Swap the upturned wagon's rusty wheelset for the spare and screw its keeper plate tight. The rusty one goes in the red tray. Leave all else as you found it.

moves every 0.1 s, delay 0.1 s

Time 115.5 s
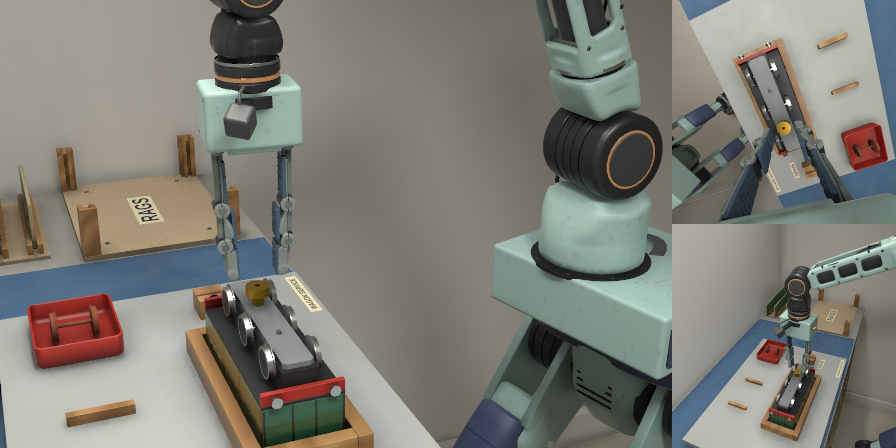C523 R478595473500600500404500473038e553502512

R500464500501500499540
R500473500501500499540
R500484500500500500540
R500492500
hold
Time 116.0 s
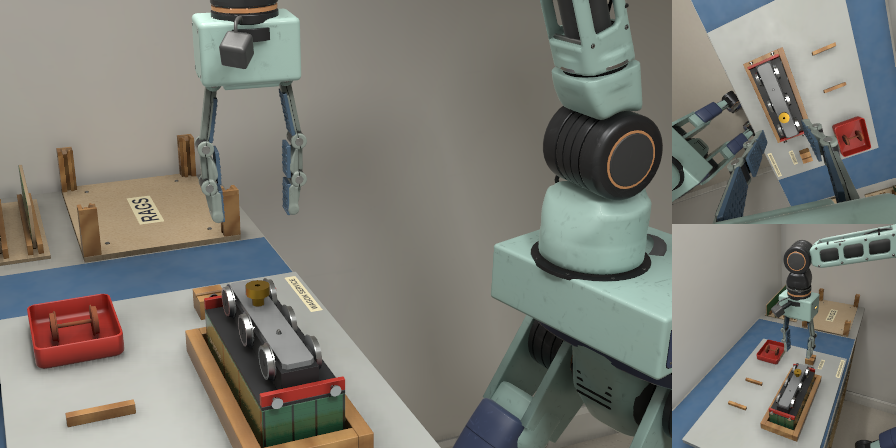C523 R478582473500600500404500473077e555501513

hold
hold
hold
hold
hold
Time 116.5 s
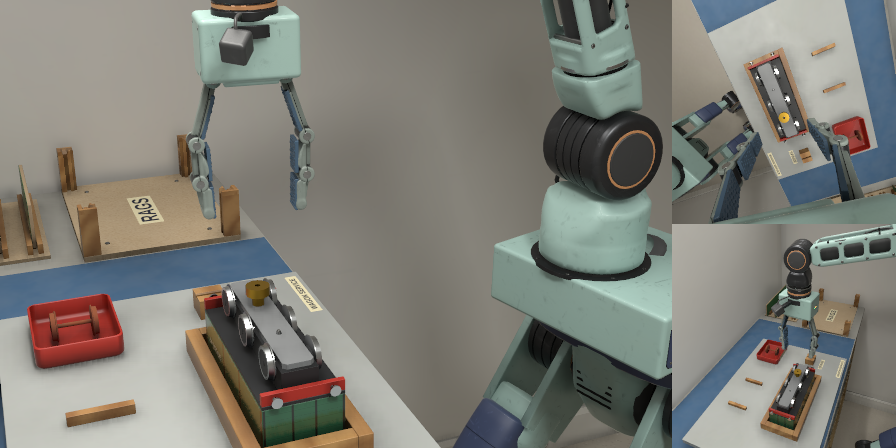C523 R478582473500600500404500473080e555501513

hold
hold
hold
hold
hold
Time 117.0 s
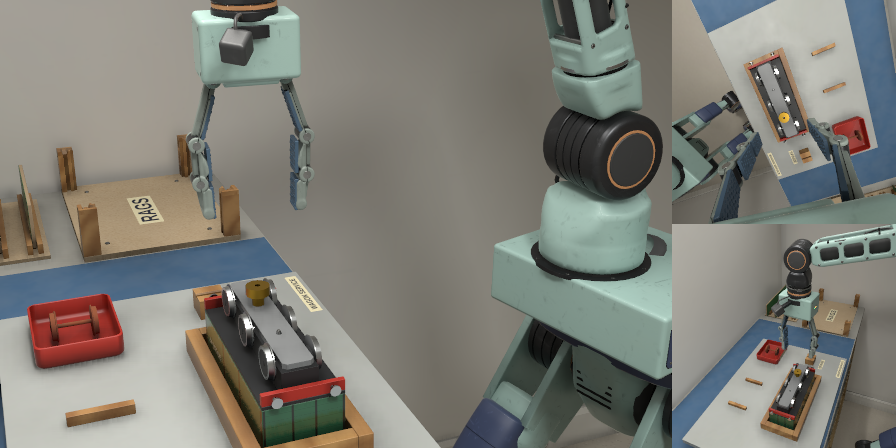C523 R478582473500600500404500473080e555501513

done
